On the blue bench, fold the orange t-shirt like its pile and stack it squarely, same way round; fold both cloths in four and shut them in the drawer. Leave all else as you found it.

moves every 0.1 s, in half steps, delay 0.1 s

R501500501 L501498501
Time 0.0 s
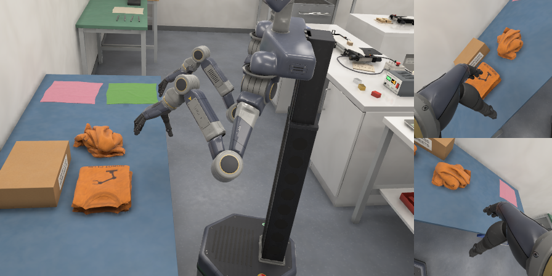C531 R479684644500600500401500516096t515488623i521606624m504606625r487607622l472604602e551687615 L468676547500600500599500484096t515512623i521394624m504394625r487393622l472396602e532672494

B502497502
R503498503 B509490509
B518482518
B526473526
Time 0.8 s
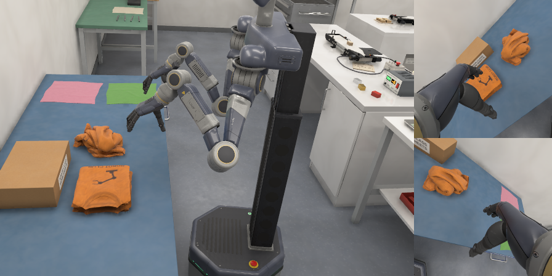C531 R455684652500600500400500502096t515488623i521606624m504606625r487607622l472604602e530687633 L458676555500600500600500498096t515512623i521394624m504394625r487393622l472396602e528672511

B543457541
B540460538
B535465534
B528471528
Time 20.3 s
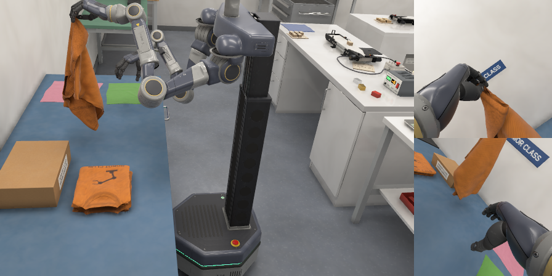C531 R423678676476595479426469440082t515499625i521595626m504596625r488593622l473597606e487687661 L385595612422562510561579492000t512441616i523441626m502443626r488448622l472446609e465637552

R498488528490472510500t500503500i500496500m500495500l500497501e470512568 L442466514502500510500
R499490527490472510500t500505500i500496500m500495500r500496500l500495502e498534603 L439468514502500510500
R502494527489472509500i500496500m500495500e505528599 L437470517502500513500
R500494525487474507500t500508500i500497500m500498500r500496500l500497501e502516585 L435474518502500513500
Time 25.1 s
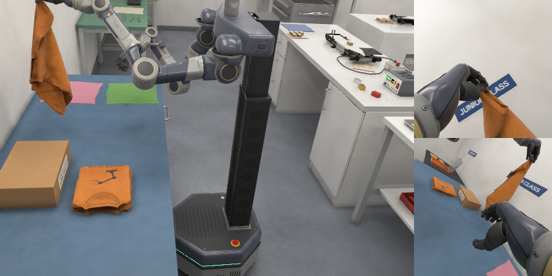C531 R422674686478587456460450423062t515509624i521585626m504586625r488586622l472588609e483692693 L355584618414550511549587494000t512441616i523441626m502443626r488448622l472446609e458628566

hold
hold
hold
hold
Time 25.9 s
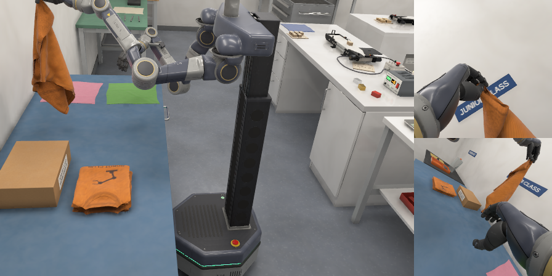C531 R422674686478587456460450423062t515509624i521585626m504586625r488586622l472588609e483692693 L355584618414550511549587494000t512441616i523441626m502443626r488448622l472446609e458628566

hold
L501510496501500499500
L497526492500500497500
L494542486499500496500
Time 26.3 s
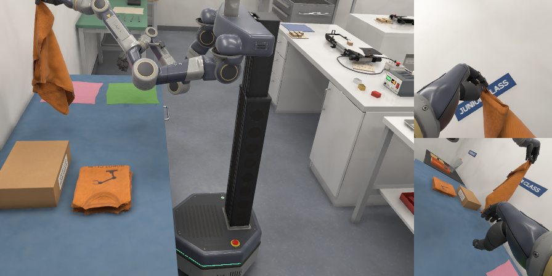C531 R422674686478587456460450423062t515509624i521585626m504586625r488586622l472588609e483692693 L355587617414551511550586494000t512441616i523441626m502443626r488448622l472446609e459630566

L495556485500500494500
L498568482500500492500
L500570483500500492500
L503568486498500490500e511530486
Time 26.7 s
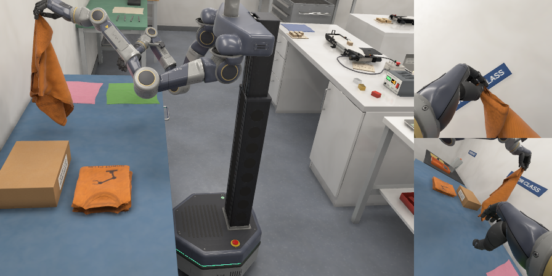C531 R422674686478587456460450423062t515509624i521585626m504586625r488586622l472588609e483692693 L354602614418556510555583493000t512441616i523441626m502443626r488448622l472446609e461638563

L507566493498500490500e511526486
L515562495498500487500
L525560500500500486500
L535556501498500487500
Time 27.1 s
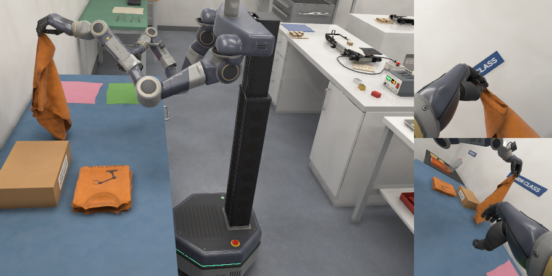C531 R422674686478587456460450423062t515509624i521585626m504586625r488586622l472588609e483692693 L357617613423563510563578493000t512441616i523441626m502443626r488448622l472446609e463644560

L544554501497500486500
L552552503497500486500
L559554505500500486500e521530481
L564552506500500486500
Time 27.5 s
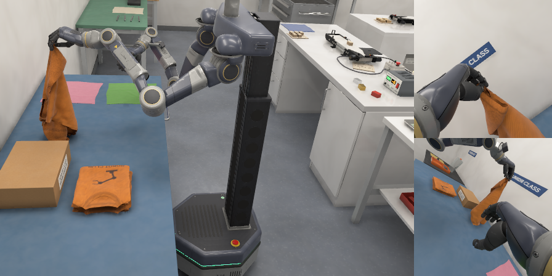C531 R422674686478587456460450423062t515509624i521585626m504586625r488586622l472588609e483692693 L368629614430571509570571492000t512441616i523441626m502443626r488448622l472446609e468652556

L567550506497500486500
L571550507497502486500
L572550509498502487500
L574550507498500484500e524530490
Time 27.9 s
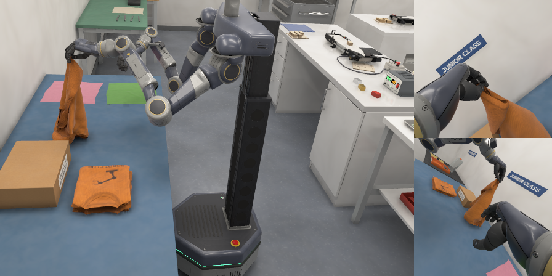C531 R422674686478587456460450423062t515509624i521585626m504586625r488586622l472588609e483692693 L383641615437577508577563490000t512441616i523441626m502443626r488448622l472446609e474660553

L575550509498500484500e522526491
L572550509497500486500e525528494
L568552507497500486500e525530497
L564552506498500484500e525530500
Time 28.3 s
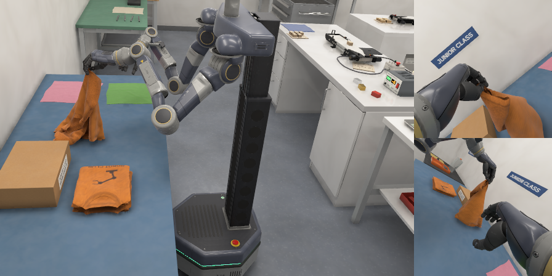C531 R422674686478587456460450423062t515509624i521585626m504586625r488586622l472588609e483692693 L399653617446584507583555489000t512441616i523441626m502442626r488448622l472446609e480667552

L561554506498500484500e527528501
L557554505497500486500e528528499
L555556503498500484500e528528502
L554556502498500484500e531528502
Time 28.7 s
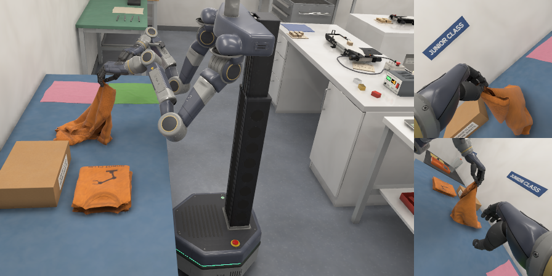C531 R422674686478587456460450423062t515509624i521585626m504586625r488586622l472588609e483692693 L412666618456589506589545489000t512441616i523441626m502442626r488448622l472446609e487674552

L554554505498500484500e531526502
L555556503498500484500
L554556502497500483500
L552556503497500483500
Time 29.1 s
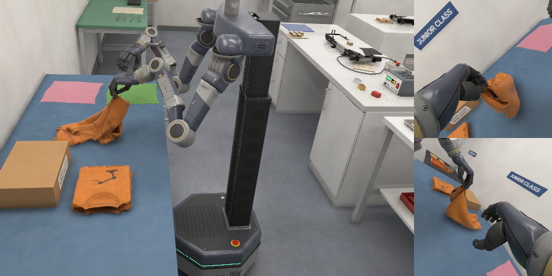C531 R422674686478587456460450423062t515509624i521585626m504586625r488586622l472588609e483692693 L424679619466594505593534489000t512441616i523441626m502442626r488448622l472446609e495681553

L552556503498500484500
L554556505497500486500e543524505
L554556505497500486500e541520504
L554556505498500484500e545522505
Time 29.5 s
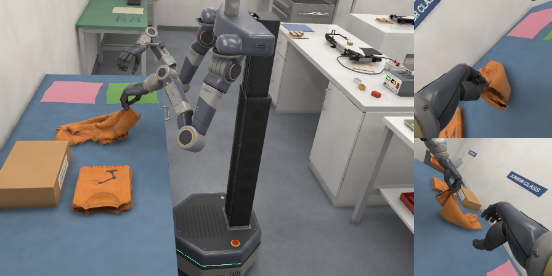C531 R422674686478587456460450423062t515509624i521585626m504586625r488586622l472588609e483692693 L436692620477597503597523488000t512440616i523441626m502442626r488448622l472446609e505687554

L554556505498500484500e545520505
L555556506498500484500e544516503
L555556506498500484500e540510499
L555556506497500486500e532502492
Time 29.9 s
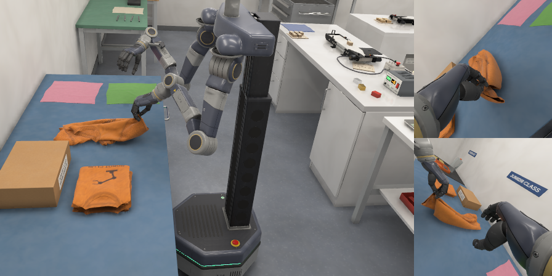C531 R422674686478587456460450423062t515509624i521585626m504586625r488586622l472588609e483692693 L449705621488599502599512488000t512440616i523441626m502442626r488448622l472446609e516691555

L554554508497500486500
L551550508498500487500
L545544505500500489500
L534534502500500492500
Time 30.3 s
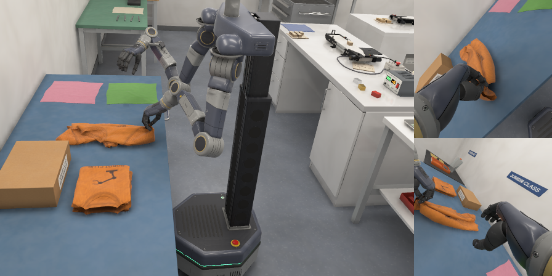C531 R422674686478587456460450423062t515509624i521585626m504586625r488586622l472588609e483692693 L460716623498600501599503488000t512440616i523441626m502442626r488448622l472446609e520689551

L523522502
L513510501500500497500
hold
L503498500499500499500
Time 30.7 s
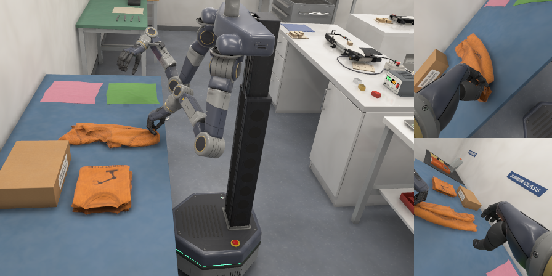C531 R422674686478587456460450423062t515509624i521585626m504586625r488586622l472588609e483692693 L463719623500600501599500488000t512440616i523441626m502442626r488448622l472446609e520688549

hold
hold
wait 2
L500500500
hold
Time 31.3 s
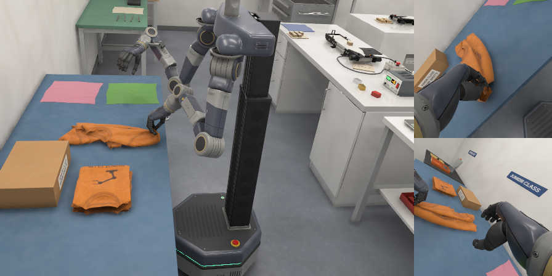C531 R422674686478587456460450423062t515509624i521585626m504586625r488586622l472588609e483692693 L463719623500600500599500488000t512440616i523441626m502442626r488448622l472446609e520689550

L501500501
hold
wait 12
Lt507485490i497522490m502511494r500499500l500499500
Lt505500499i498512495m502504497r499493501l499493501
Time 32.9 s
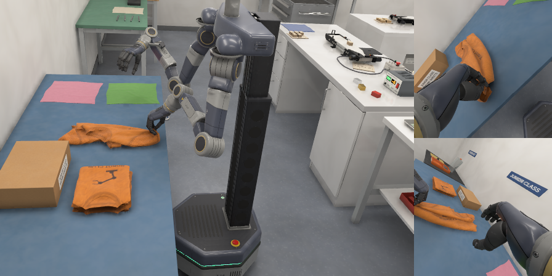C531 R422674686478587456460450423062t515509624i521585626m504586625r488586622l472588609e483692693 L463719623500600500599500488000t513440616i523441626m502442626r488448622l472446609e520689550

Lt503524507i498496499m501493499r500486500l499485501
Lt502535509i498486500m501489500r500483500l500481500
Lt502539509i498484500m500488500r501489499
Lt502535505i497488500m502487500r500491500l501492499
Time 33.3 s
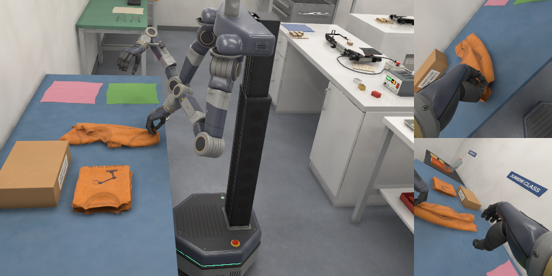C531 R422674686478587456460450423062t515509624i521585626m504586625r488586622l472588609e483692693 L463719623500600500599500488012t515462622i523434625m503435625r488433622l472430610e520689550

Lt500513501i498496500m501494500
Lt500502500i499500500
hold
hold
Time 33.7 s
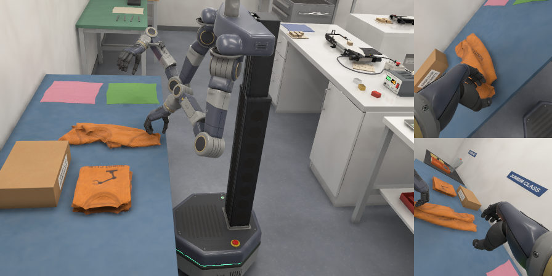C531 R422674686478587456460450423062t515509624i521585626m504586625r488586622l472588609e483692693 L463719623500600500599500488038t516480624i521427625m504427625r488427622l472425609e520689550

Li500501500
L501498499500502500500t499501500i500498500m500498500r500497500l500498500
L501482499500506500500
L503464497501510501500t500504500i500495500m500496500r500495500l500495500
L503452497501516501500t500504500
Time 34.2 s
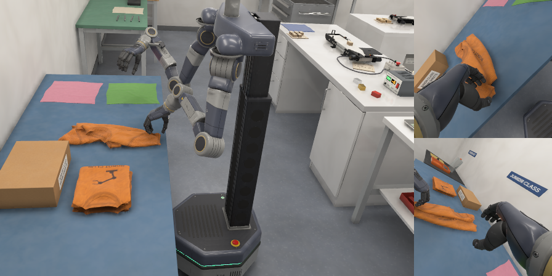C531 R422674686478587456460450423062t515509624i521585626m504586625r488586622l472588609e483692693 L463716623500600500599500485040t515481624i521425625m504425625r487425622l472423609e519688549

L503450494499522501500m500497500
L501456493499526501500
L498464493500528500500
L497470492500528500500
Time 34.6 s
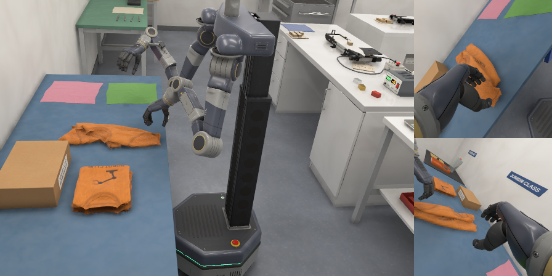C531 R422674686477587456460450423062t515509624i521585626m504586625r488586622l472588609e483692693 L463706622499600500595501468047t515484624i521422625m504422625r487422622l472420609e516686546

L496474490500528500500
L493478490500526500500
L493482490500526500500
L493486490501528499500
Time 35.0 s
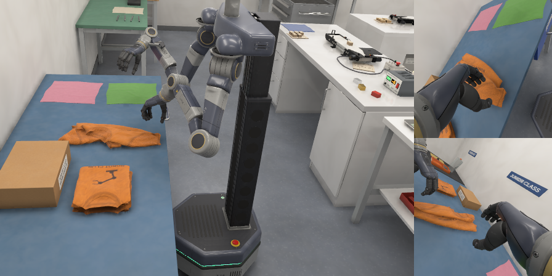C531 R422674686478587456460450423062t515509624i521585626m504586625r488586622l472588609e483692693 L461701620500600500586500448047t515484624i521422625m504422625r487422622l472420609e514681540

L490490490501526499500
L490494490500520500500
L496496493501514501500
L499498496
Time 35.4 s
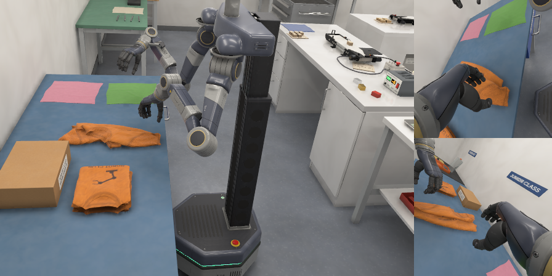C531 R422674686478587456460450423062t515509624i521585626m504586625r488586622l472588609e483692693 L459699618500600500575500434047t515484624i521422625m504422625r487422622l472420609e513676536

hold
hold
hold
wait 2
L504502501
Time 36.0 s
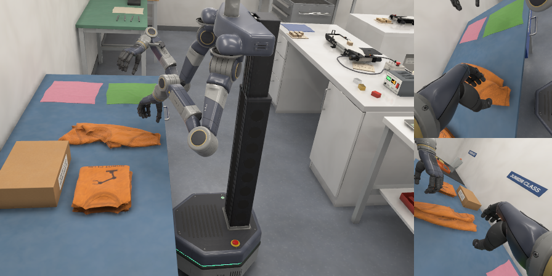C531 R422674686478587456460450423062t515509624i521585626m504586625r488586622l472588609e483692693 L458699617500600501574501433047t515484624i521422625m504422625r487422622l472420609e513676536

hold
L501498501
hold
B501499501
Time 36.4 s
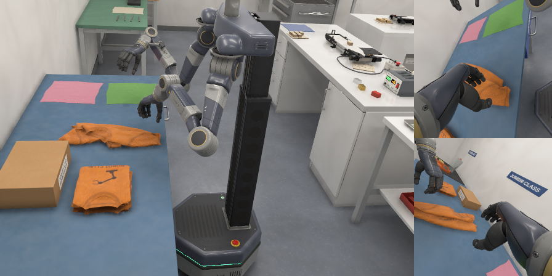C531 R422674686478587456460450423062t515509624i521585626m504586625r488586622l472588609e483692693 L458699618500600501574501433047t515484624i521422625m504422625r487422622l472420609e513677536

B506493510
B516483527
B526473544
B533466554
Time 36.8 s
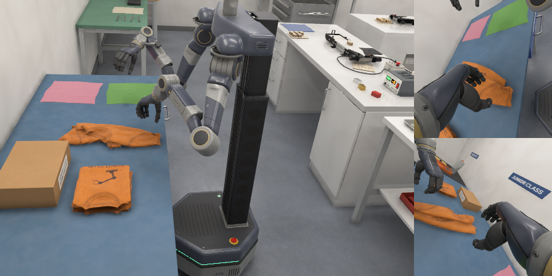C531 R412673681481587454467450420062t515509624i521585626m504586625r488586622l472588609e472692694 L454699616499600501579501439047t515484624i521422625m504422625r487422622l472420609e514676540

B536464558
B534466555
B527473545
L510498496 B518482530
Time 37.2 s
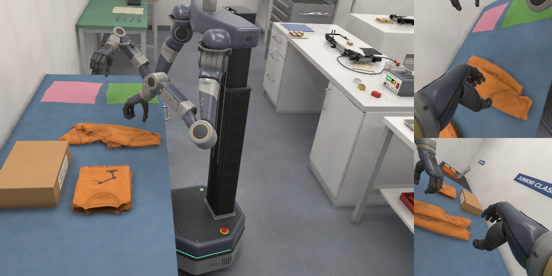C531 R388675673489587451480450416062t515509624i521585626m504586625r488586622l472588609e447692693 L440700615500600500588500453047t515484624i521422625m504422625r487422622l472420609e514676548

hold
hold
hold
hold
